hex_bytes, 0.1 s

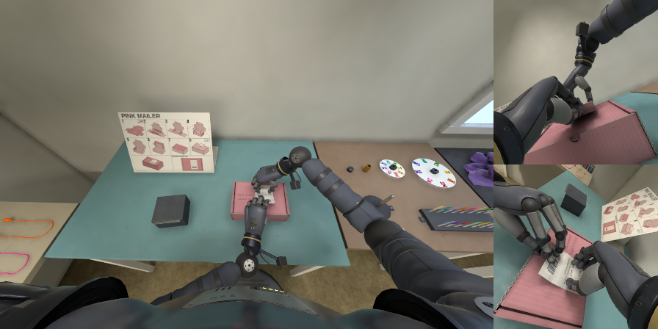R 74 615 342, 0 100 -9, -99 1 11, 30, tips 15 25 124, 21 69 125, 4 69 125, -12 70 122, -27 72 109. L 72 592 278, 31 51 80, 3 84 -54, 0, tips 15 -39 124, 22 -50 126, 4 -51 124, -13 -46 121, -28 -49 109. Base. Head 2 52. Camera 1509, 0 79 62, 100 0 0

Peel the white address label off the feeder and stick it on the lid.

7FE801804800800800AFE800800800800800800800800800800800800800800800800800800800800800FFF800800800800800800800800800800800800800800800800800800800800
